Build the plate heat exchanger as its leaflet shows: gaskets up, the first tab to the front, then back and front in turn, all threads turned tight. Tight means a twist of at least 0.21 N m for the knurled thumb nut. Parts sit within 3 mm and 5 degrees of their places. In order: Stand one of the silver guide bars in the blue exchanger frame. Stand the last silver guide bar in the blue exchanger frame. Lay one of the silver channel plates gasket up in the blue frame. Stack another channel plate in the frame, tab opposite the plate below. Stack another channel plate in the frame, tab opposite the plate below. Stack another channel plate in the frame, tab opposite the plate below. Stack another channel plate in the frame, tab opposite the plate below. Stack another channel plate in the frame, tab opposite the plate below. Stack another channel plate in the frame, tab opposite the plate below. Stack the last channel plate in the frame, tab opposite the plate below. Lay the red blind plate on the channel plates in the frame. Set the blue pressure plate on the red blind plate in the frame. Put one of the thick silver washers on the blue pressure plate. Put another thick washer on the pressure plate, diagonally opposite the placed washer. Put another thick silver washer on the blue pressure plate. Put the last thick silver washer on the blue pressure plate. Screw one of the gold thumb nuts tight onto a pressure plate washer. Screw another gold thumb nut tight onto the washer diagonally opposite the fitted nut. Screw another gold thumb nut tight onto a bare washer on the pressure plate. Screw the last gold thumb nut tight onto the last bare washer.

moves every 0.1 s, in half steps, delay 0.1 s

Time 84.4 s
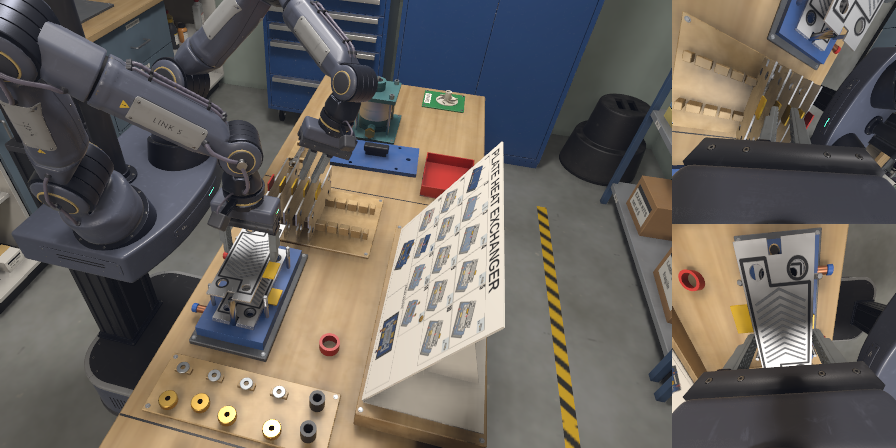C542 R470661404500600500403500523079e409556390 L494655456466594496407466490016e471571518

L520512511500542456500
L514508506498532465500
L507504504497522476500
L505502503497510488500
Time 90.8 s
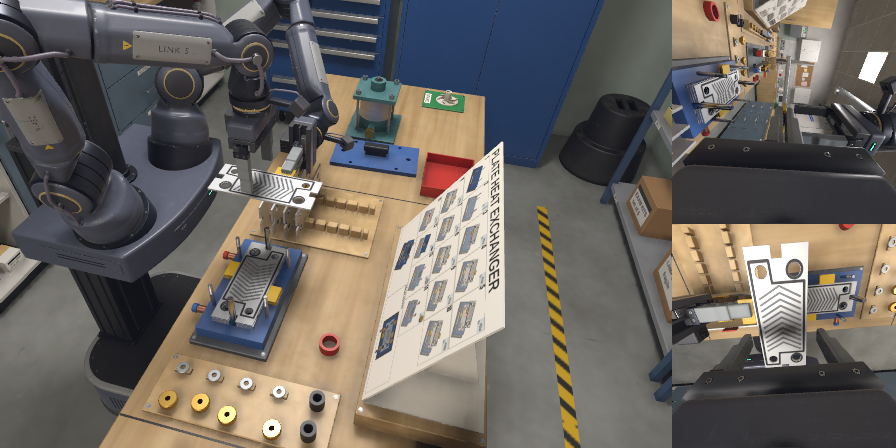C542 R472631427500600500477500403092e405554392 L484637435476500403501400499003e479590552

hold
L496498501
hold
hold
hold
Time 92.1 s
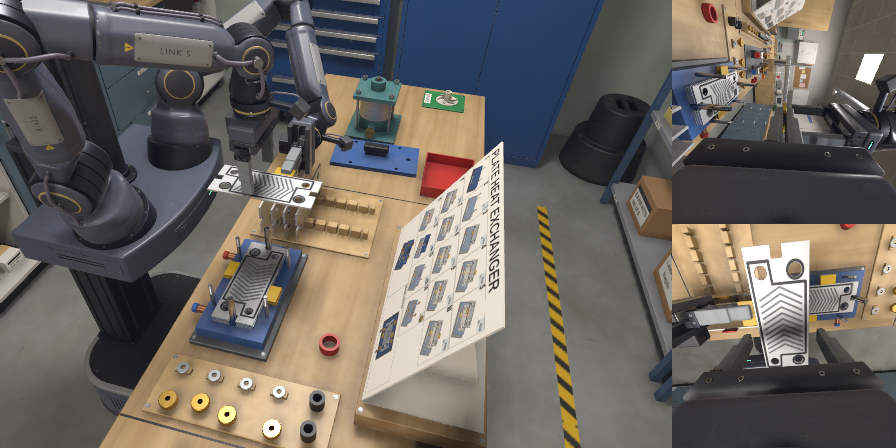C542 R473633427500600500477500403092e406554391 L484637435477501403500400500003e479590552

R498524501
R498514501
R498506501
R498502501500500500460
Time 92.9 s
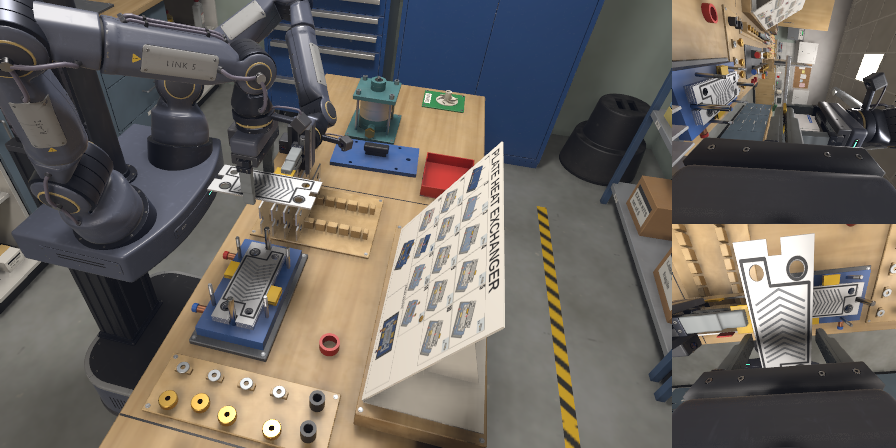C542 R473638427500600500477500403080e408555391 L484637435477501403500400500003e479590552

R498498501500500500490
R498498501500500500490 L498498501500500500513
R498498501500500500490
hold
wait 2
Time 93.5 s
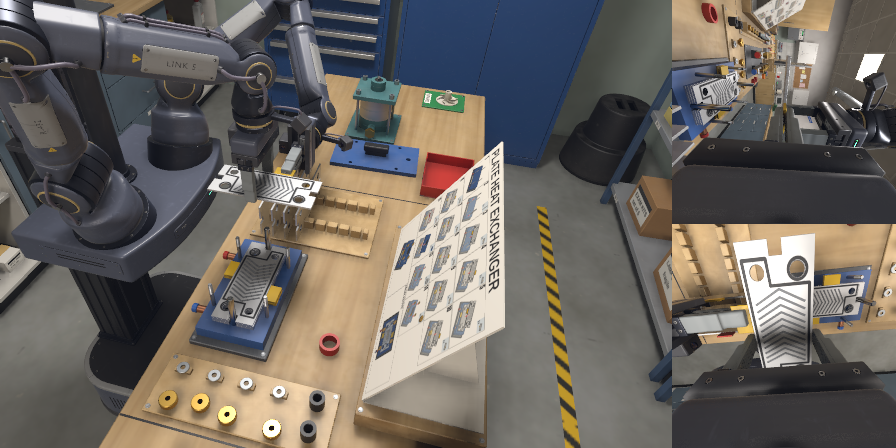C542 R473638427500600500477500403079e408555391 L484637435477501403500400499006e479590552

hold
L499498502
R498500499 L501498512
R498500494 L504498526
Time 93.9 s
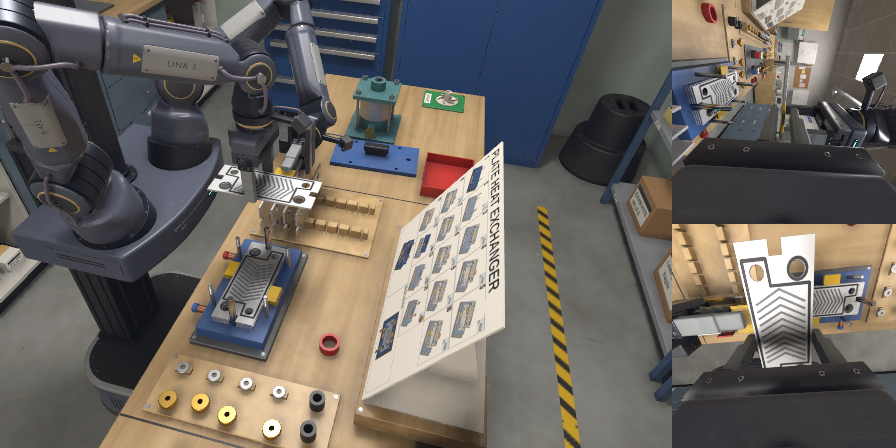C542 R473638427500600500477500403079e408555391 L484637436477501403500400499016e478589552

R496506487499498498500 L505500538502502499500
R495512476499492498500 L504502543506506498500
R494516466500474500500 L501508531515518495500
R492520459500456500500 L497516518527530492500
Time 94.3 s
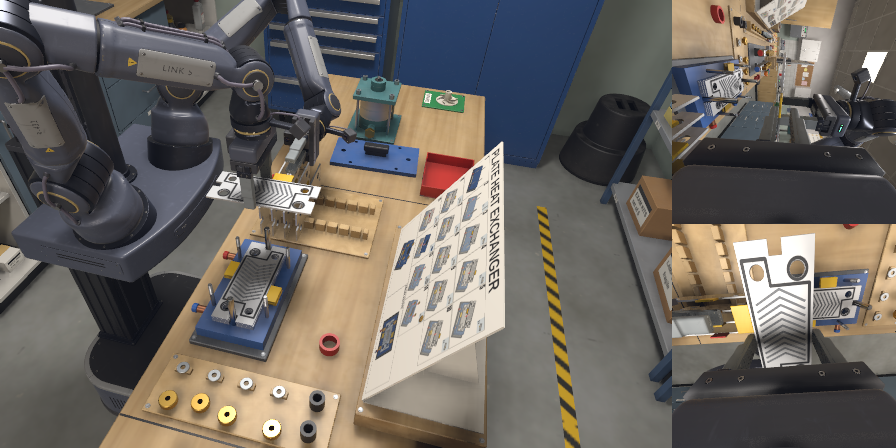C542 R473640423500600500481500402079e407555390 L486638444474504404499400496016e475587555

R493522456500444500500 L495520510535540485500
R493522456500438500500 L494522514540544480500
R491522457500436500500 L494524516541546477500
R491522457500436500500 L495524518538544474500
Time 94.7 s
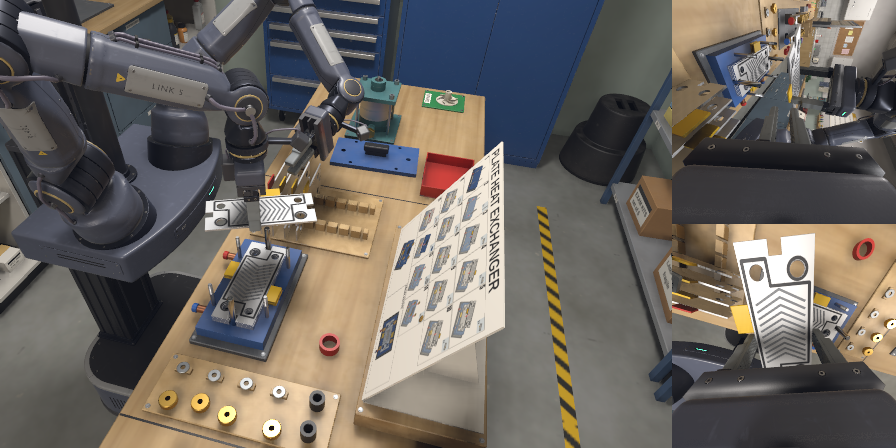C542 R471645414500600500523500403079e404556388 L485642447450532420483405473016e474579545

R491522457500434500500 L497524520537546470500
R494522458500434500500 L498524521534546467500
R494526458500434500500 L500524521531546464500
R493532461500434500500 L504524520527546463500
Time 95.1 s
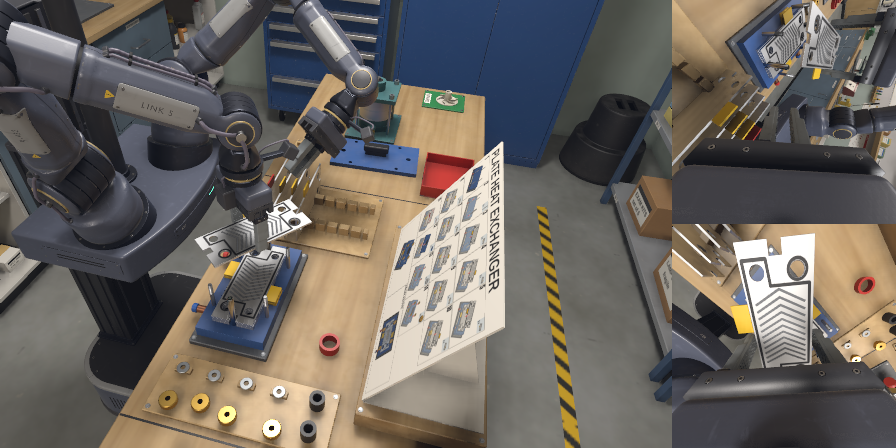C542 R470651405500600500566501424079e403556385 L485648451439562451451421462016e474575533

R493538471499434498500 L506522521524546462500
R496540480499436498500 L508520521521546458500
R497534490500444500500 L508520521518546455500
R498520499500460500500 L510520520512546457500
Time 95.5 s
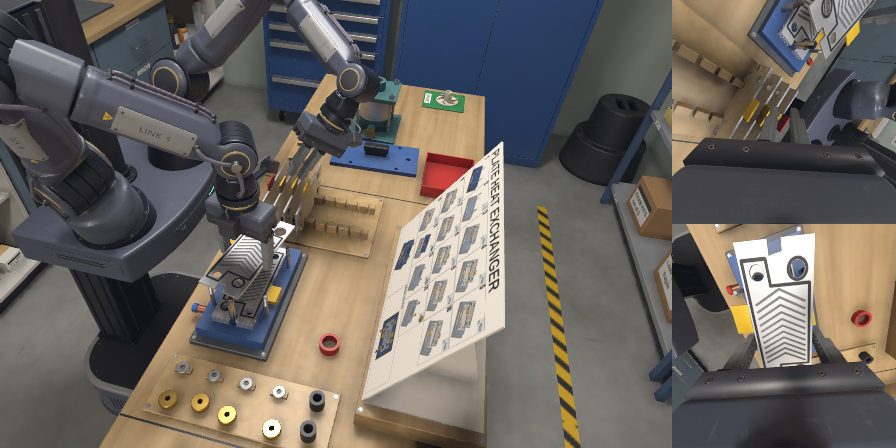C542 R469659399500600500593500463079e404559382 L487652455449584482420446473016e473572523

R498508501499476498500 L511518517509546453500
L513516515505546453500
L514514513501544454500
R499498502 L514514513500542458500
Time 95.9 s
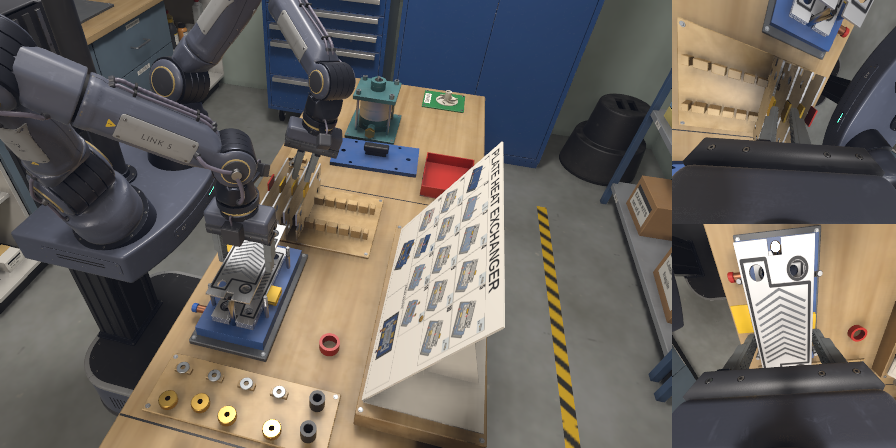C542 R469661398500600500597500477079e405560380 L490656458478598500402478502016e467567519

L511510507499532467500
L506504505496522478500
L501500504497510488500
L499500502
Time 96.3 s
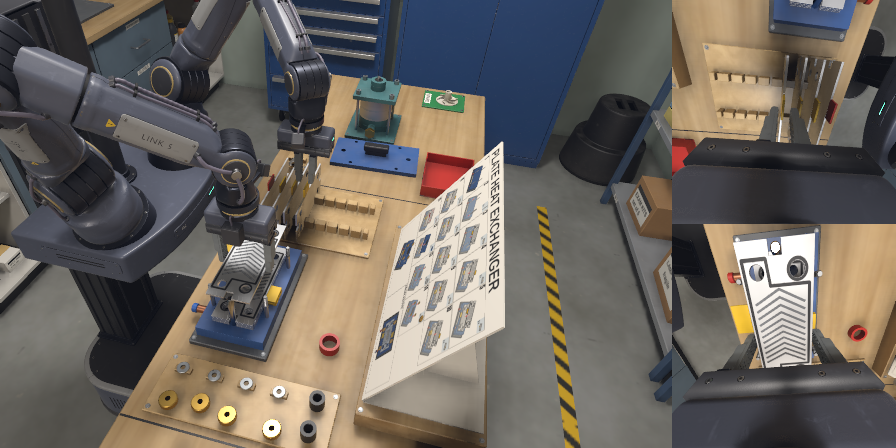C542 R469661399500600500597500477079e406560380 L493658460499600500403499523016e462563521

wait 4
R499498502
hold
hold
R499496502
hold
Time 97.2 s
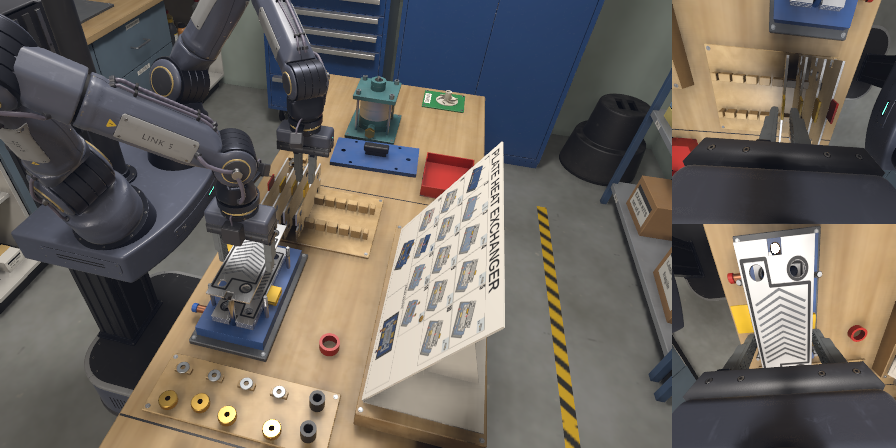C542 R469661399500600500597500476079e406560380 L493658460500600500403500523016e461562521

R499498502 L498500501
R499502502501500502500 L500508500
R499506502 L499520498500502500500
R499512502 L498532501
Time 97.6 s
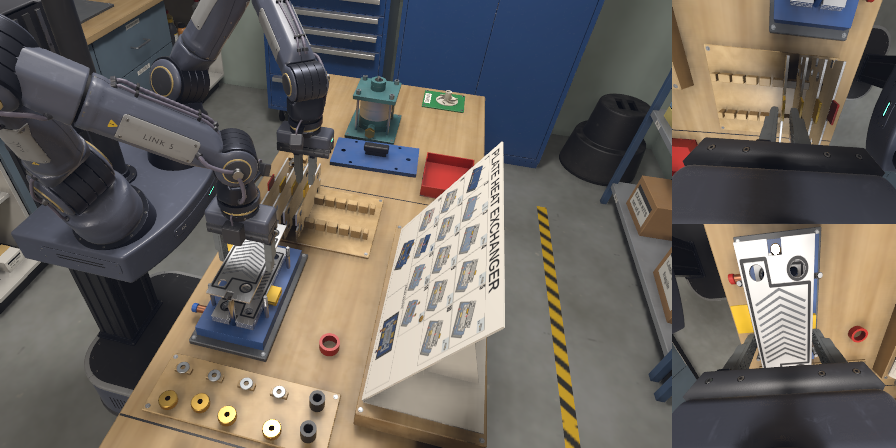C542 R469662399500600501597501476079e406560380 L493660459500600500403500523016e462562521

R496520501 L498536501
R496532501 L499530502
R498544501e530520481 L498518501
R499546502e532522480 L498506501
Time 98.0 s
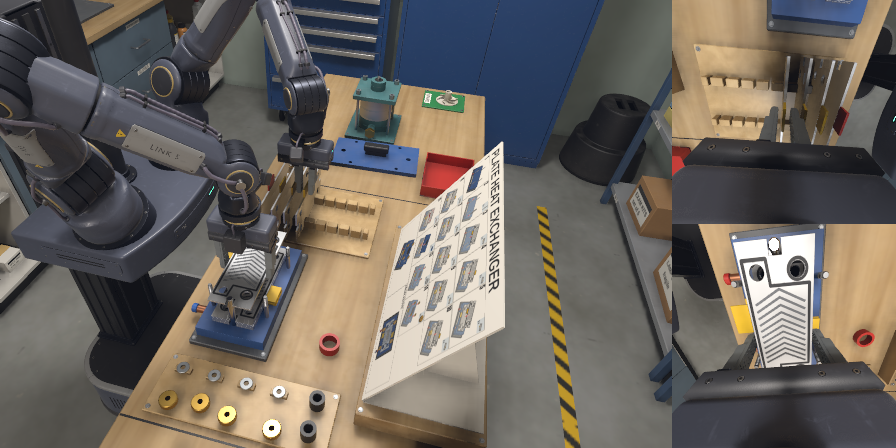C542 R469669399499600500597501477079e411563378 L493667459500600500403500524016e465565518

R498542501e530520487
R498532501
R499518502
R499508502
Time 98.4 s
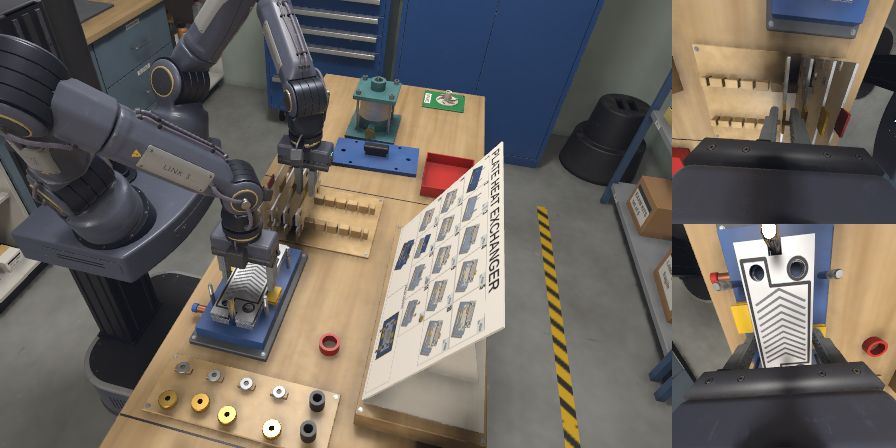C542 R469676399499600501597501476079e415565376 L493667459500600500403500524016e465565518

R498500501
hold
hold
hold
R498498501500500500513 L498498501500500500484
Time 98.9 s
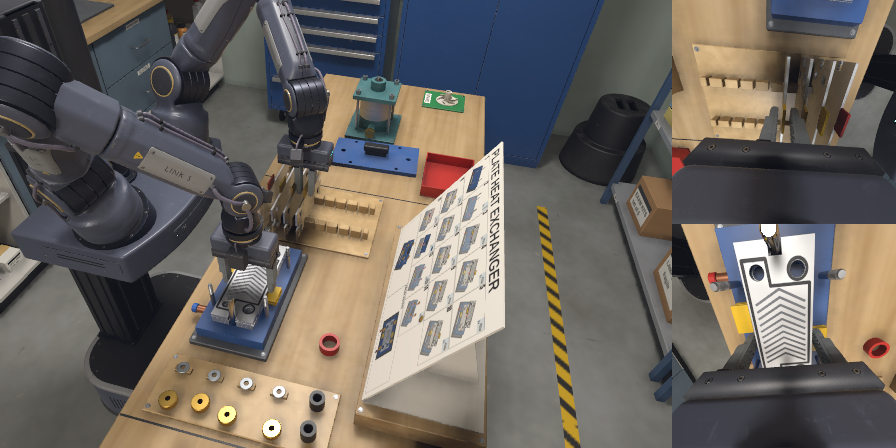C542 R469677399499600501597501477079e416566375 L493667459500600500403500524016e465565518

hold
hold
hold
hold
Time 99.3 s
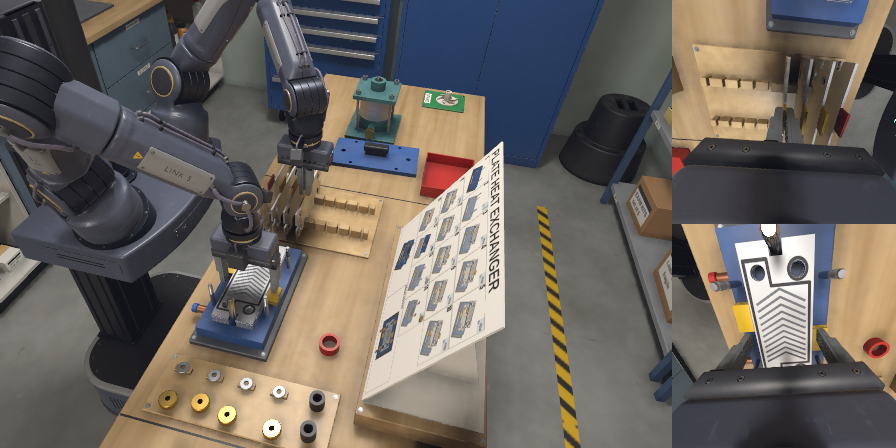C542 R469676399499600501597501477092e415566375 L493667459500600500403500524003e465565518

hold
R499494502 L499496502
R499476502 L499476502
R499450502 L498448501
R499418502500508500500 L498414501
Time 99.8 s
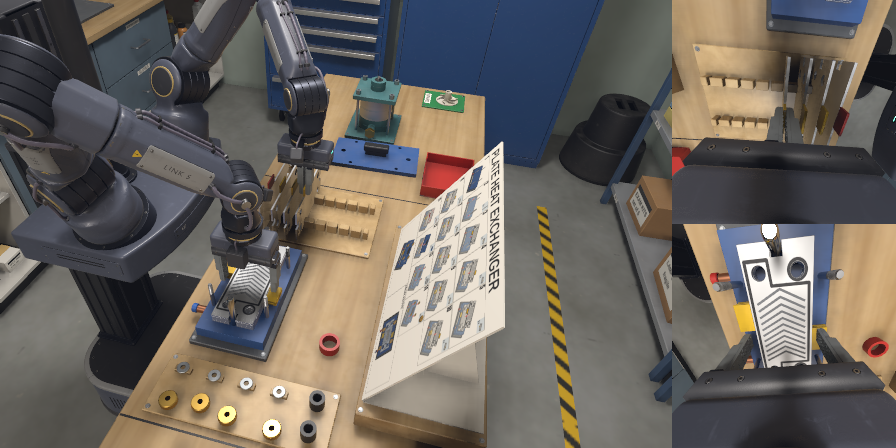C542 R469675399499600501597501476092e414565376 L493665459500600500403500524003e464564519

R499398504500520500500 L498390501
R499406511500538500500 L496394501501496504500
R498430515500554500500 L494418500503488510500
R501452518500562500500 L491454492503476524500
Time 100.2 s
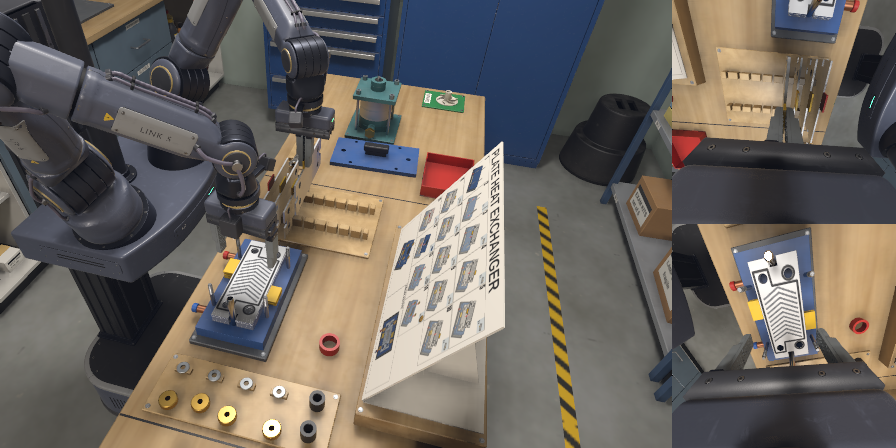C542 R469656400500600501592500462092e404558382 L492645459499600500403499523003e457559523

R499464519498562501500 L486480487504466534500
R499472519499562502500 L483498484502460541500
R499472519500562500500 L482500482498458542500
R497470520500564500500 L482502480495454545500
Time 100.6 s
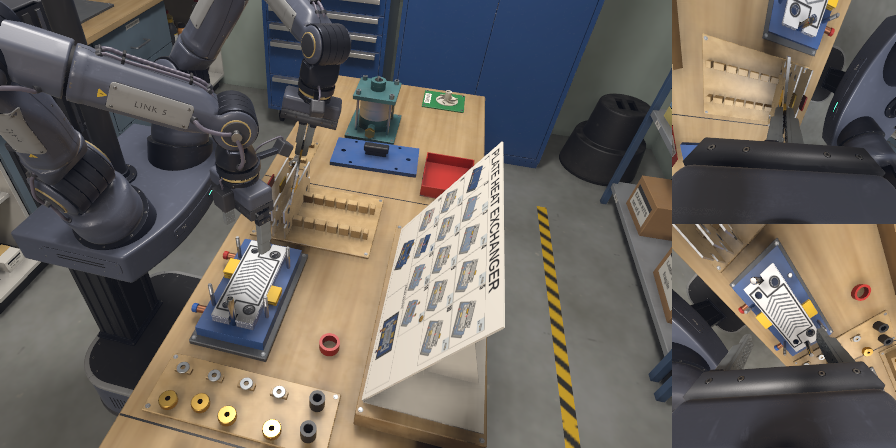C542 R469648404499600500567501425092e401556385 L490639457477597500403477500003e461562520

R497470520500564500500 L481500478490454545500
R500472521500562500500 L484500475487456541500
R500470521500564500500 L486498475483456542500
R499470519500564500500 L486498473481456541500
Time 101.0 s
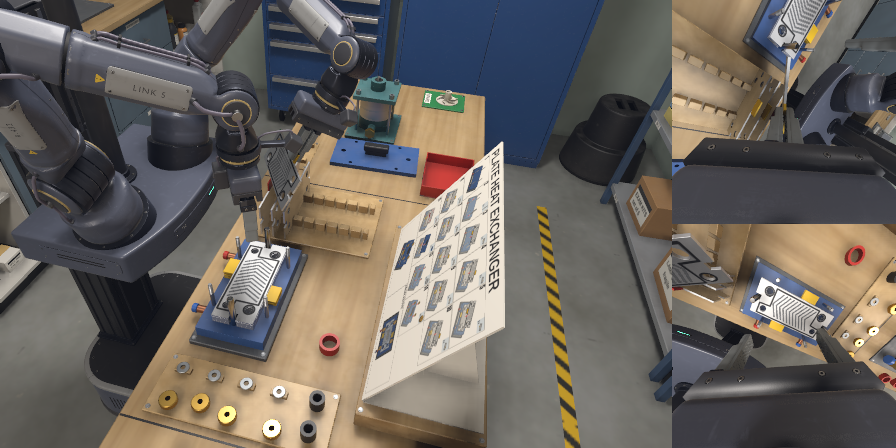C542 R470641408500600500520501402092e399554388 L486640451447582479424443470003e470569522

R497470520498560501500 L488498472478456538500
R497472520498546501500 L490496474475456535500
R498472521500532500500 L495494474470456534500
R502474527500516500500 L495494474466456533500
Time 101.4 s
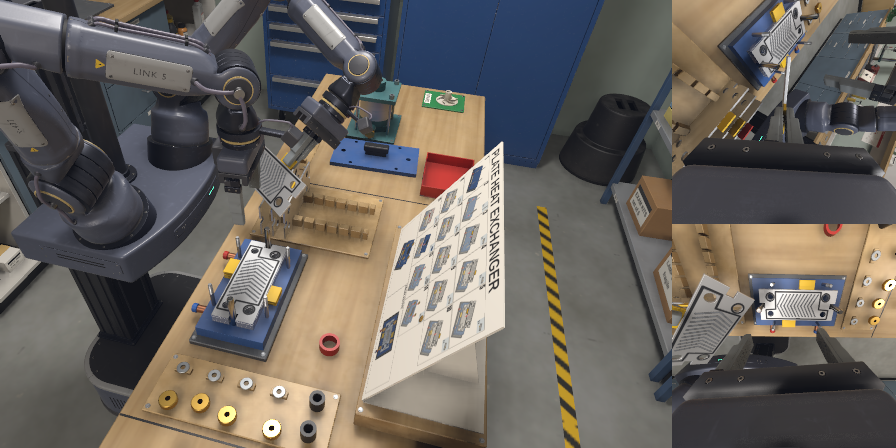C542 R470635412499600500481500402092e398554390 L484639445439559448455419461003e472572530

R503478532 L496494474465456529500
R505486538 L498494473464456525500
R506494542 L499494475463456521500
R506498542 L500494477460456520500
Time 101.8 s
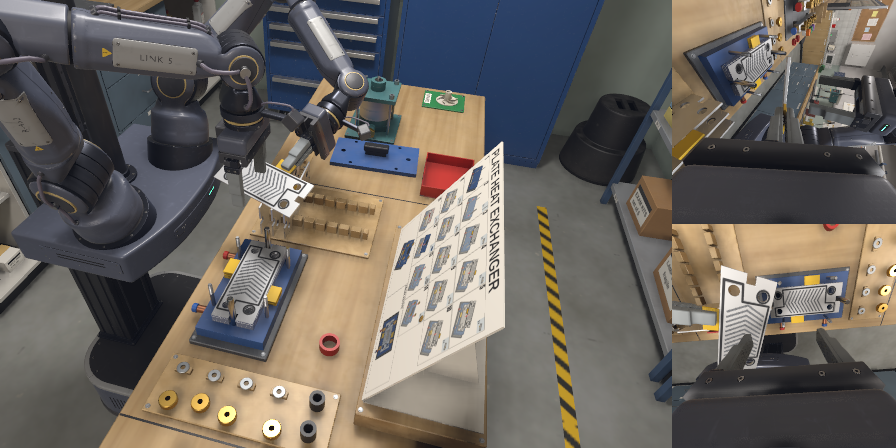C542 R471631418499600500477500403092e400554390 L484638440448533421482406472003e474576538

R505498538 L501494481461458516500
R504500528 L500496487469468509500
R503500518 L500496494478478504500
L499496496e510530518
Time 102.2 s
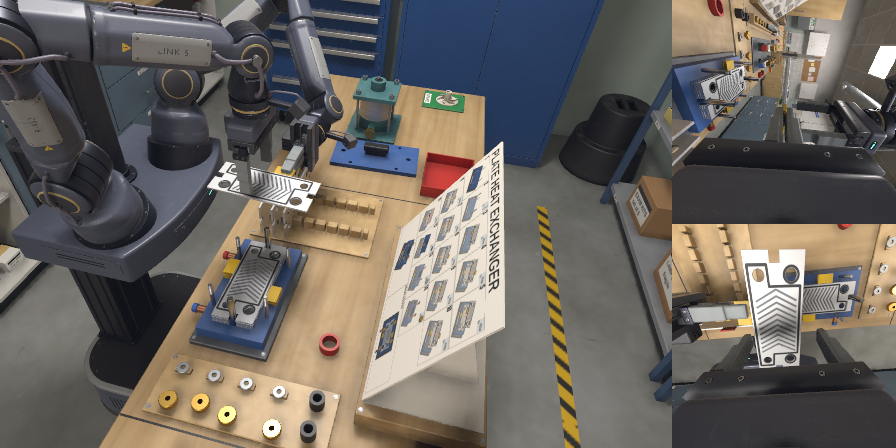C542 R472631426499600500477500403092e405554391 L484638436473505404499400495003e478586549

L495498497496498501500e505514509
L496498499
hold
hold
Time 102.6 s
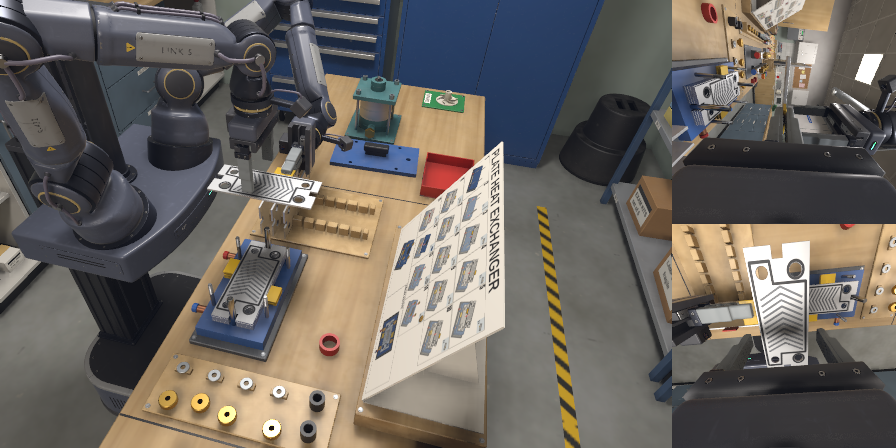C542 R473631427499600500477500403092e406554391 L484637435477500403500400500003e479589552

hold
L498498499
R498500499
L498498499
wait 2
R496506499499502498500
R496514499501502498500
R498524501
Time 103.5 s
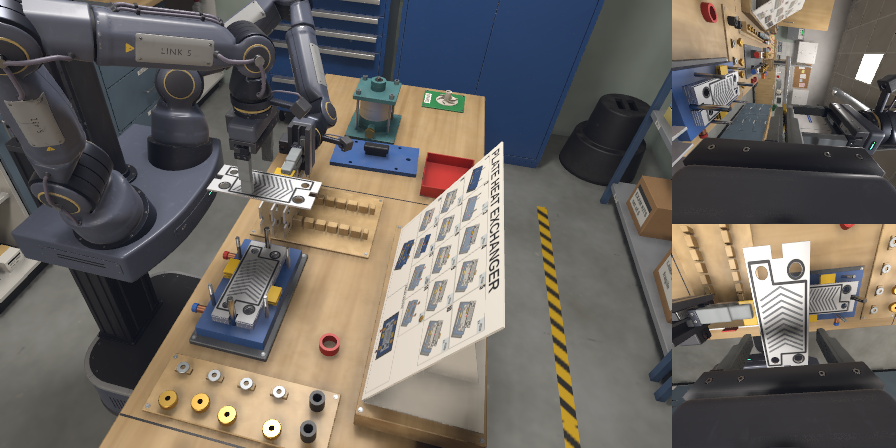C542 R472632427500600500476500403092e405554391 L484637435477500403500400500003e479590551

R498528501
R498524501
R498514501
R498506501499500498500
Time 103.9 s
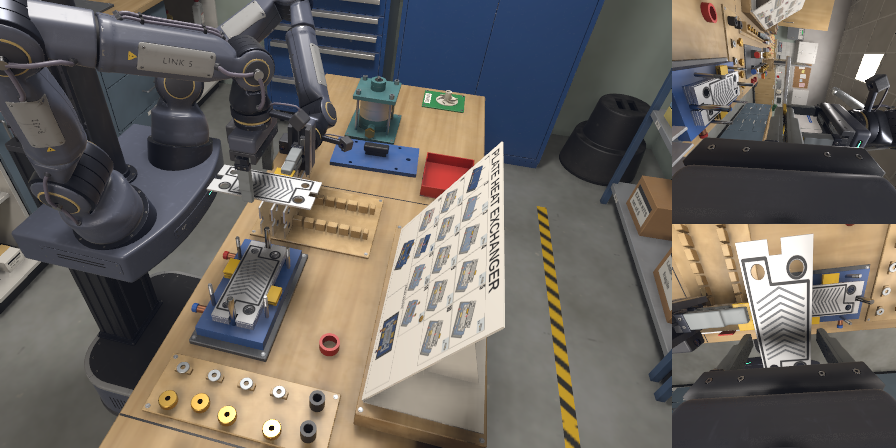C542 R472637427500600500476500403092e406555391 L484637435477500403500400500003e479590551

R498502501499500498460
R498498501500500500460
R498498499500500500460
hold
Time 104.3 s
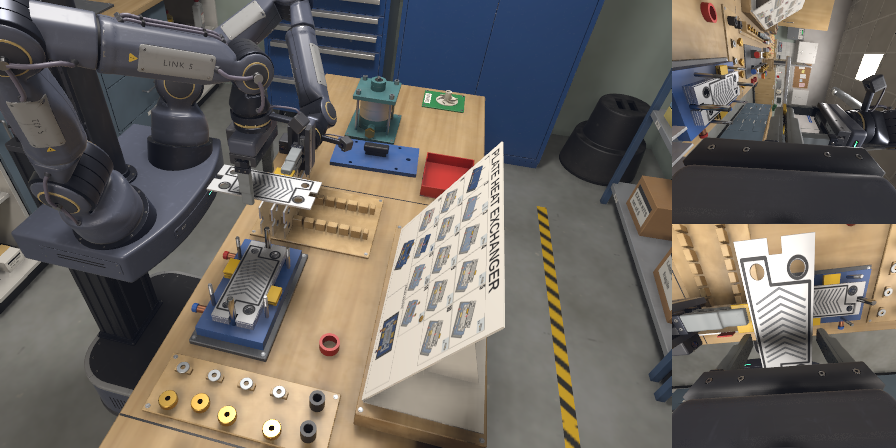C542 R473638427501600500476500403090e407555391 L484637435477500403500400500003e479590551

R498500501500500500460
R498498501500500500490
R498498501500500500490 L498498501500500500513
R498498501500500500490
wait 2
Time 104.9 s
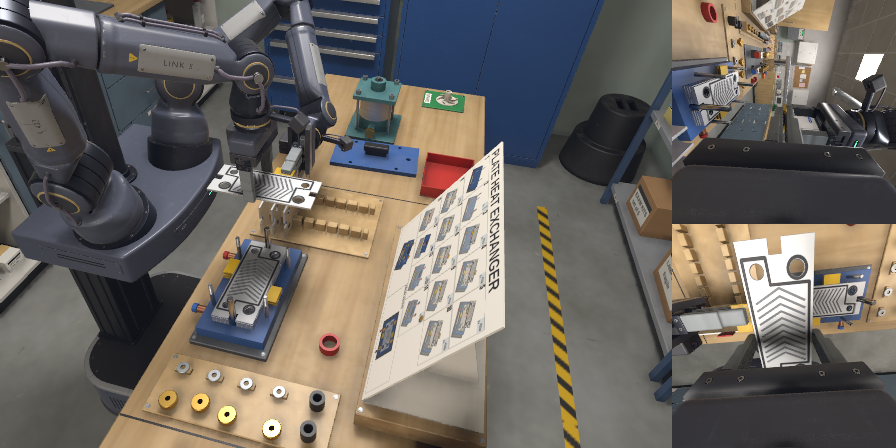C542 R473638427501600500476501403079e407555391 L484637435477500403500400499003e479589551

hold
hold
L499498502
R498500499 L500498513
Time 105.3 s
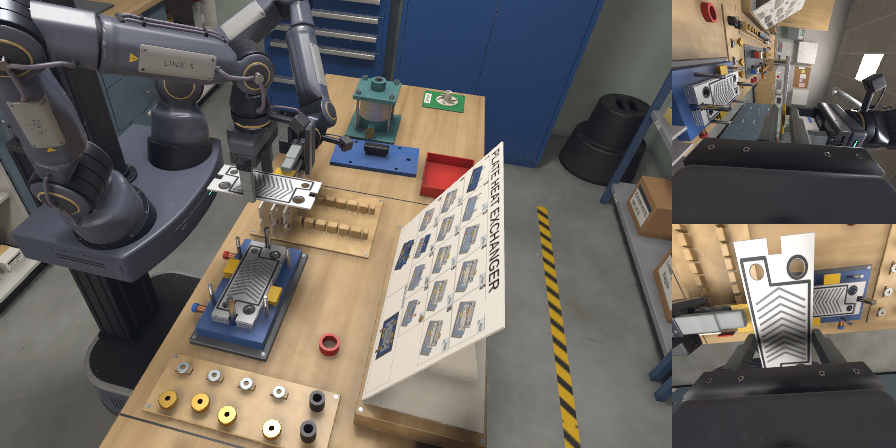C542 R473638427501600500476500403079e407555391 L484637435477500403500400500016e479589551

R497502497 L504500526
R497506488500502500500 L505500538502502499500
R496510480500508500500 L504502543506506498500
R496516474500526500500e497504490 L499508534517518495500
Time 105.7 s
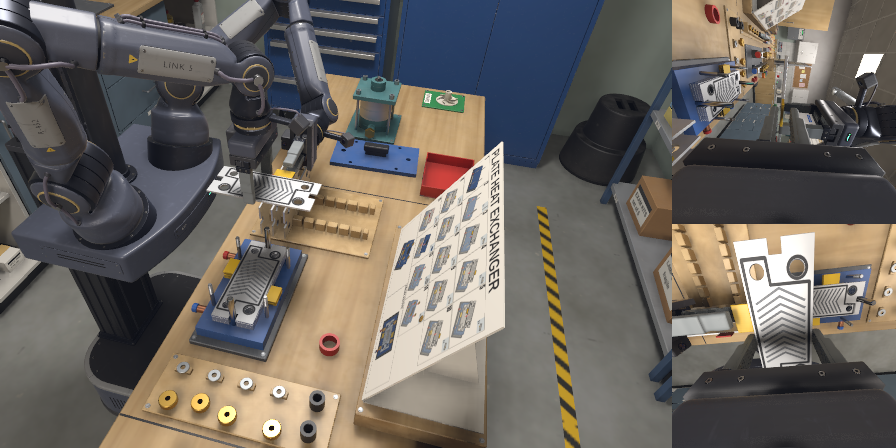C542 R472639425500600500475500403079e406555391 L485637441476501403500400499016e475586554

R495520468499544498500 L494514521529530491500
R496524464500558500500 L489520512535540485500
R496522466500562500500 L486524515538544480500
R496522466500564500500 L487526519539544478500
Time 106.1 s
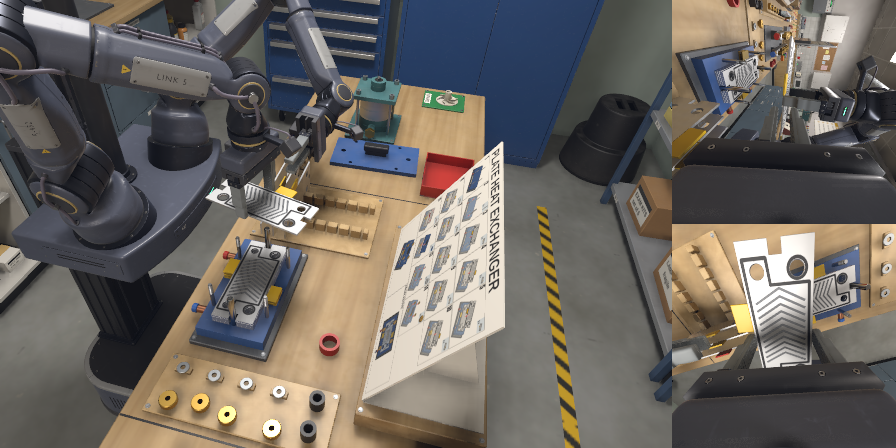C542 R472643419501600500449500414079e405555390 L485640445458520411491402482016e474580548

R494522466500564500500 L489524520538544474500
R494522466500564500500 L490522522537546470500
R494522466500564500500 L492524523534546467500
R494528466500564500500 L494524523531546464500
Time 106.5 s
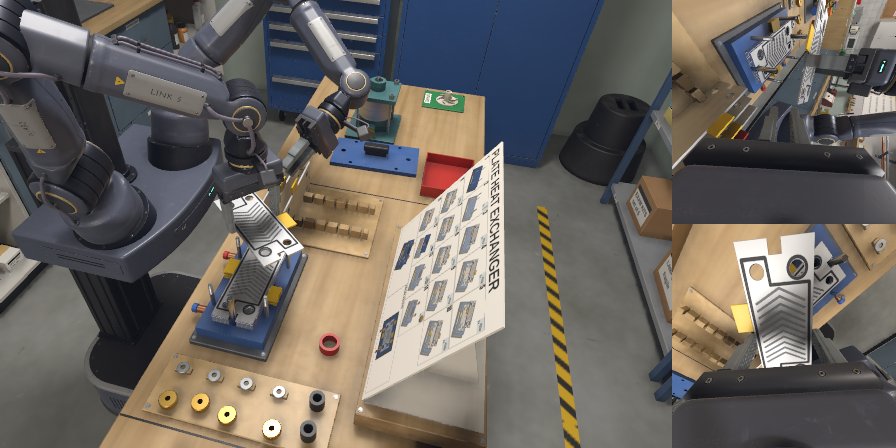C542 R471649412500600500415500447079e404555389 L483646450440551438464414463016e473575536

R495534470500566500500 L496524522529546462500
R498538478498564501500 L498522521524546462500
R498538486498562501500 L500520523519546459500
R496532495499552498500 L502518522517546458500
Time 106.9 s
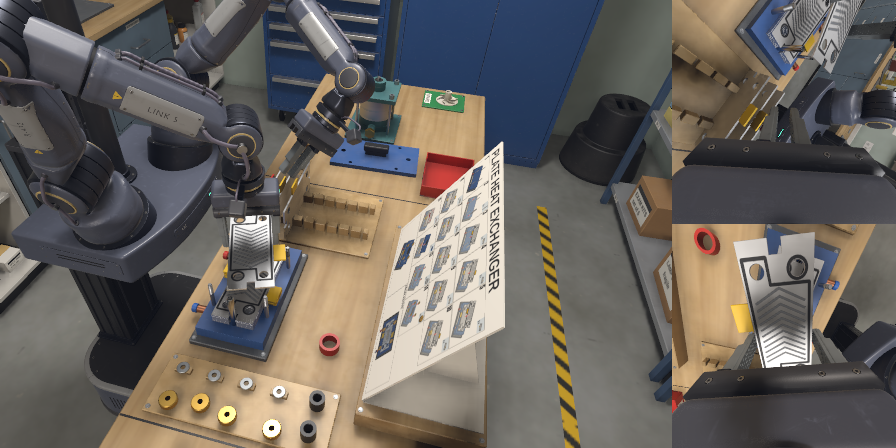C542 R470656405500600500400500493079e406555389 L482651454443577472431436466016e472571526

R498520499499540498500 L502518520514546456500
R498508501500524500500 L504520520509546453500
L507518517505546453500
L506516515501546454500
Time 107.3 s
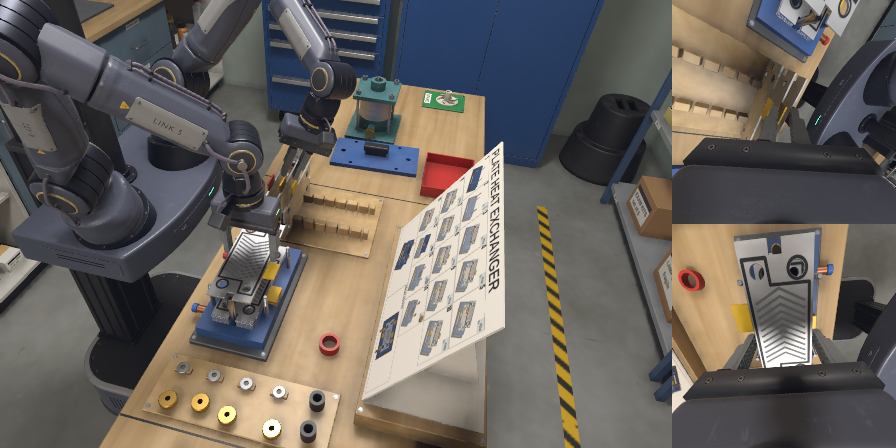C542 R470661405500600500403500524079e409556390 L484656459470595497405469493016e464565521

L506512513500542456500
L505508509498532465500
L504504505498522478500
L501502504497512490500
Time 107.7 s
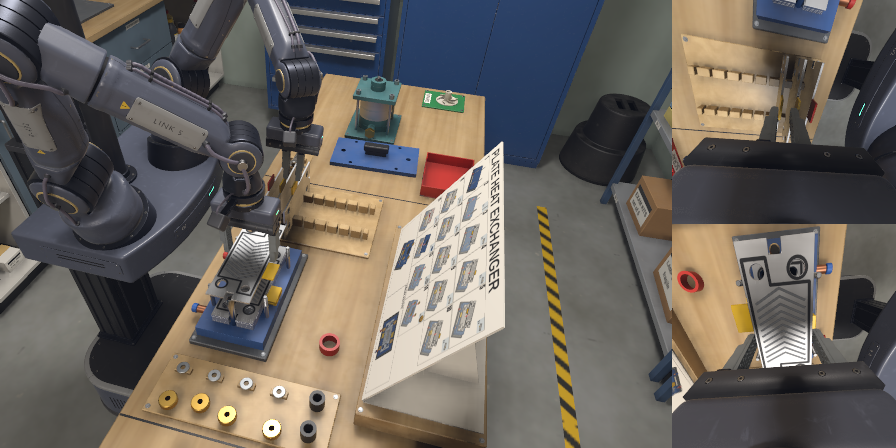C542 R470661405500600500403500523079e409556390 L485658461497600501402497520016e458560522

hold
L498500501
hold
hold
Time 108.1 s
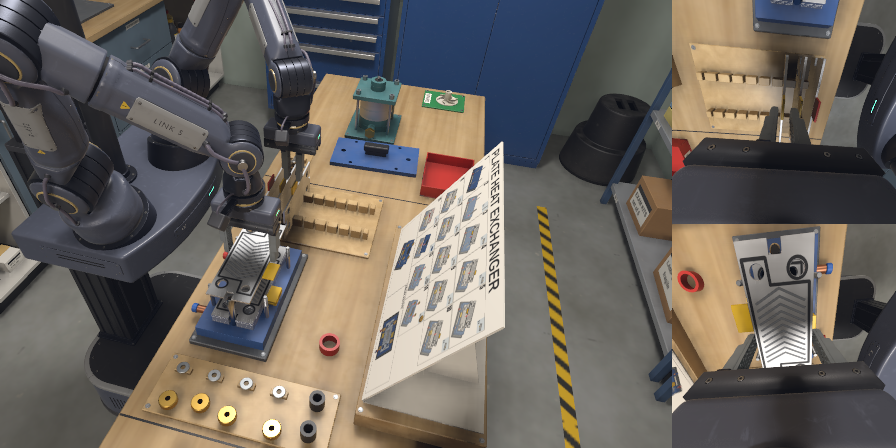C542 R470661405500600500403500523079e409556390 L486659461499600500403499524016e458560523

R498498501
L499500502
hold
hold
L499498502499500498500
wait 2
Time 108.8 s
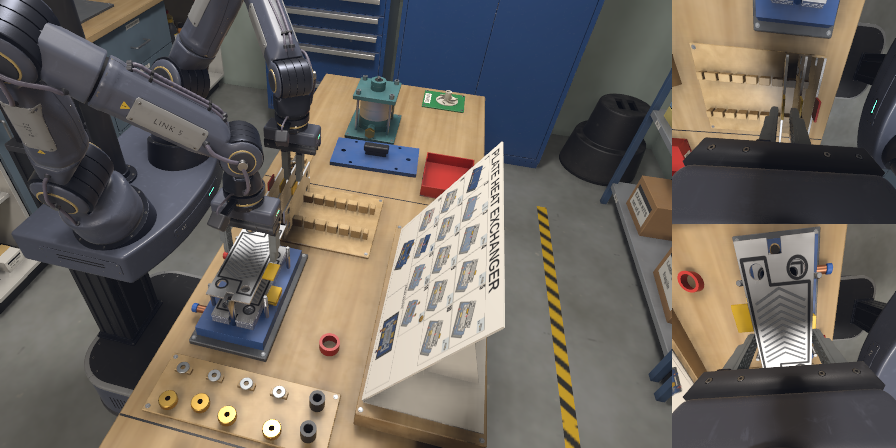C542 R470661405500600500403500523079e409556390 L486659461500600500403500524016e458560523

R499502502498500499500 L500510500
R501506504 L500520500
R501512502 L498532501
R499518502 L498536501500498500500
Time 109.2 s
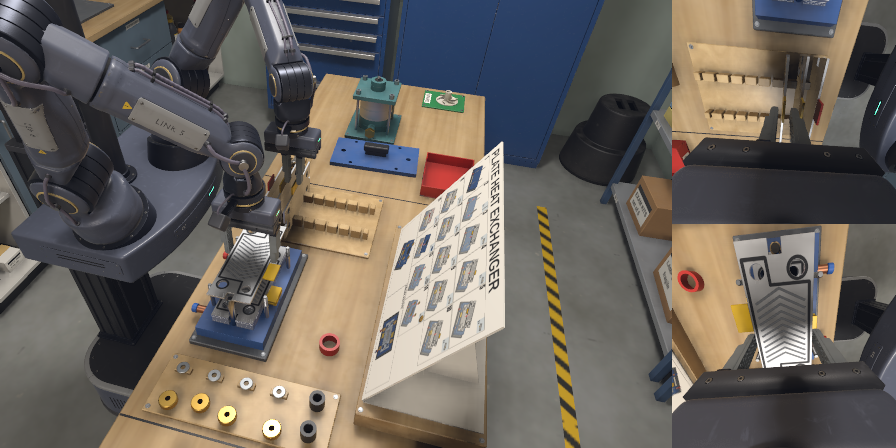C542 R471662405500600499403500523079e410556390 L486662461500600500403500524016e459561522

R496532501 L498528501
R498542501 L498516501
R498544501499500498500 L498506501
R499538502e529514491
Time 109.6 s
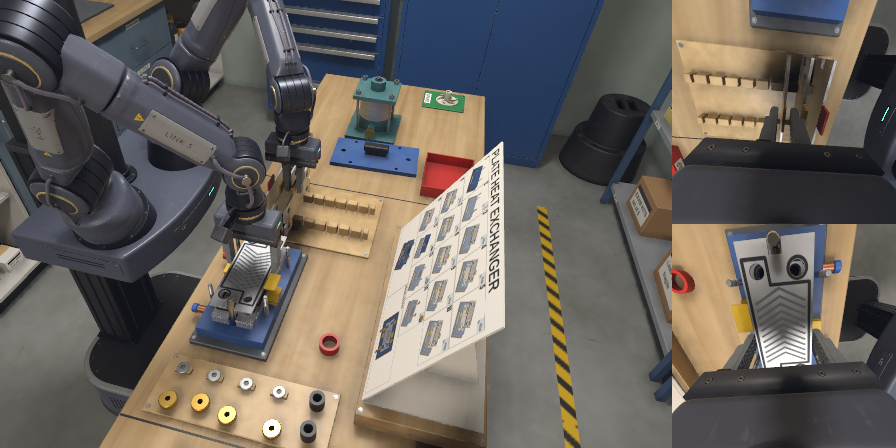C542 R471671405500600499403501523079e416558389 L486667461500600500403500523016e461562520

R498528501
R498516501
hold
hold
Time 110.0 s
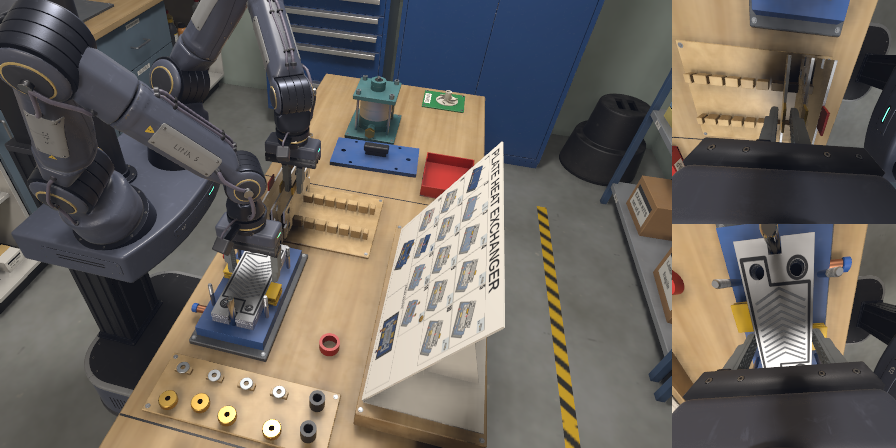C542 R471676405501600499403501523079e419560388 L486667461500600500403500523016e461562520

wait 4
R501498502
hold
hold
hold
R498498501500500500513 L498498501500500500484
hold
hold
hold
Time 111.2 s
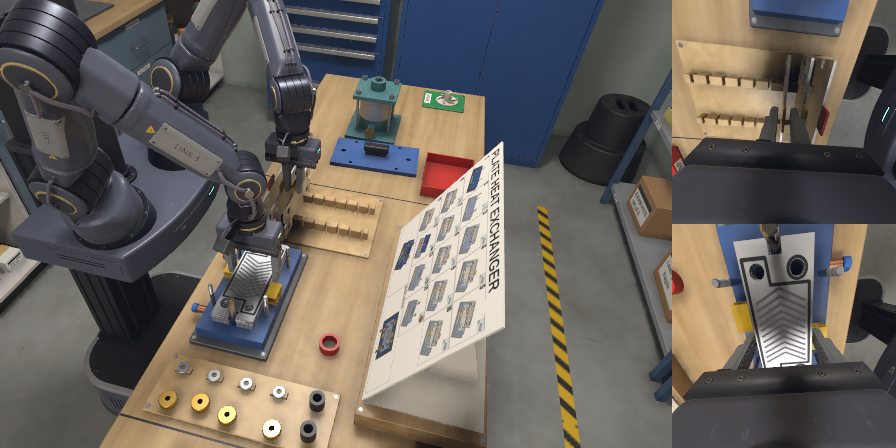C542 R471676405500600499403501523079e419560388 L486667461500600500403500523016e461562520

hold
hold
R499486502 L498488501
R499464502 L498464501
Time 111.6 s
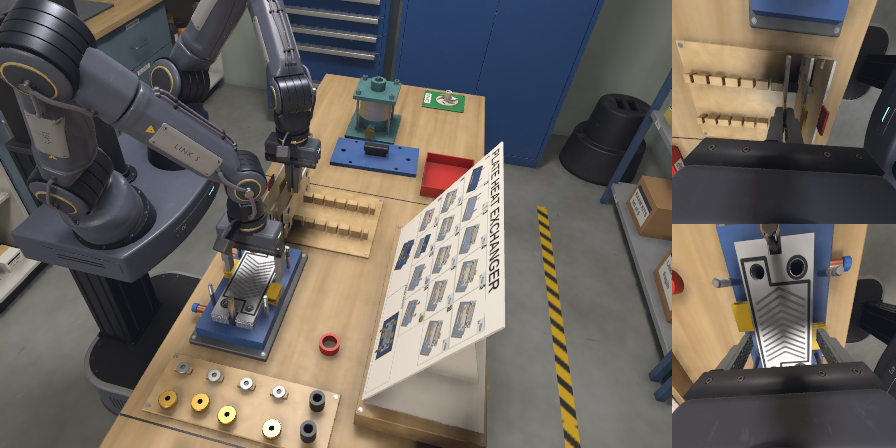C542 R471675405501600499403501523092e419560388 L486667461500600500403500523003e462562520

R499434502500494500500 L498430501
R497406503500484500500 L499398502
R497404505500470500500 L498392501501498502500
R498422507500452500500 L496404499502494506500
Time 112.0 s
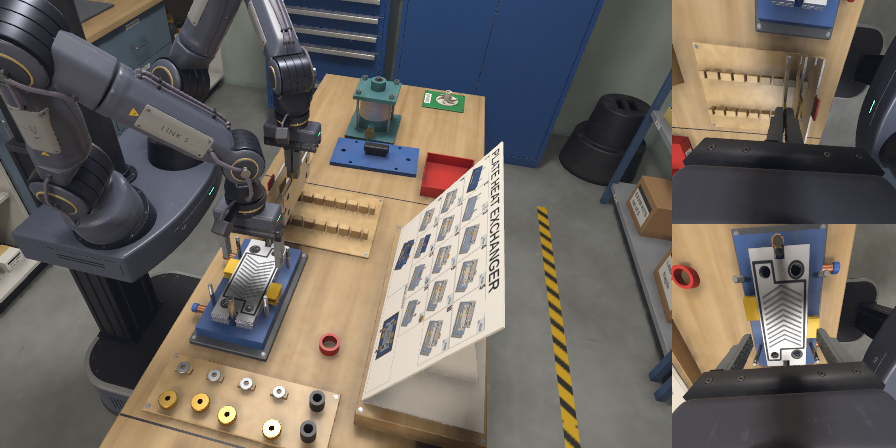C542 R471663405501600499402501518092e410556389 L486654461500600500403500523003e456559524

R499444511500440500500 L494432493503484516500
R497462511501438502500 L492468488505472530500
R497468511499436502500 L491492484503462539500
R497472511500436500500 L489502483500458542500
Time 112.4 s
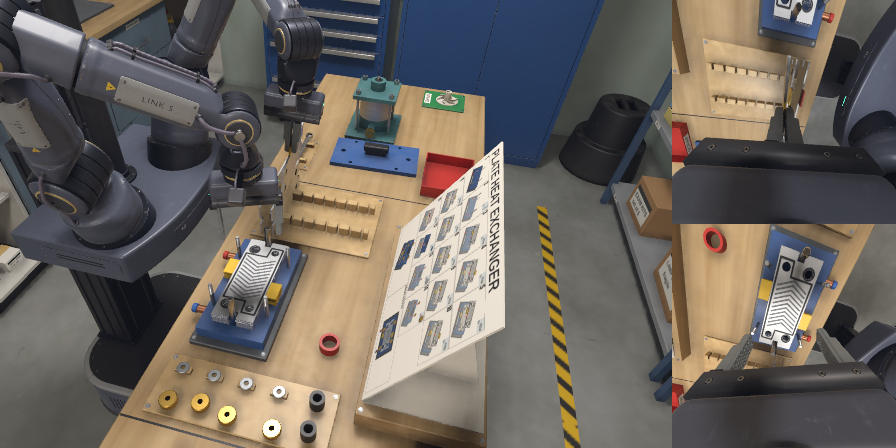C542 R470650407501600500402501479092e403554390 L485639460488599501401488511003e455558524

R498472513500436500500 L487500479496456543500
R497472511500438500500 L489500476492456544500
R498472513500438500500 L491500476488454543500
R495472512500438500500 L493500475485456542500
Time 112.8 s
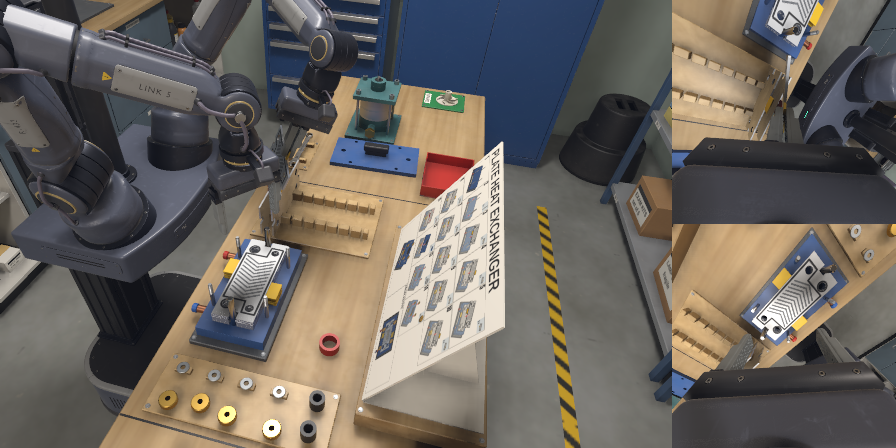C542 R470643410501600500427500432092e400554390 L483640454455588488415453478003e465565522

R496470514500438500500 L494498473483456541500
R498470513501438502500 L493498471478456540500
R498472513501446502500 L495496470475456536500
R498472513500462500500 L498496471473456535500
